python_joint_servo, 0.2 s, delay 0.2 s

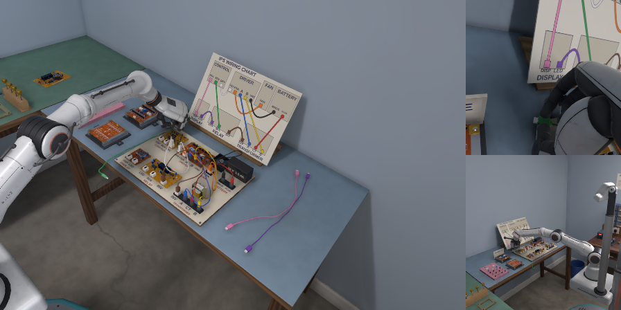R joints -17 63 38 -46 61 53, 918 186 830, 10 14 -98, 80 -60 -1, 0, tips 22 53 154, 27 80 156, 9 62 94, -14 59 84, -30 58 76. Torso joints 412. Base. Camera 136 -671 1719, 62 42 -66, 63 -77 11
arm.servo_j([-0.289, 1.101, 0.664, -0.811, 1.072, 0.932])
arm.gripper.move(0.000)
arm.move_thumb(0.022, 0.053, 0.154)
arm.move_index(0.027, 0.080, 0.156)
arm.move_middle(0.009, 0.062, 0.094)
arm.move_ring(-0.014, 0.059, 0.084)
arm.move_little(-0.030, 0.058, 0.076)
torso.move(0.412)
base.move(0.000, 0.000, 0.000)

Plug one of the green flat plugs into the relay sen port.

arm.servo_j([-0.288, 1.094, 0.651, -0.810, 1.091, 0.914])
arm.move_thumb(0.023, 0.058, 0.152)
arm.move_index(0.027, 0.075, 0.154)
arm.move_middle(0.009, 0.064, 0.089)
arm.move_ring(-0.015, 0.062, 0.079)
arm.move_little(-0.030, 0.059, 0.072)
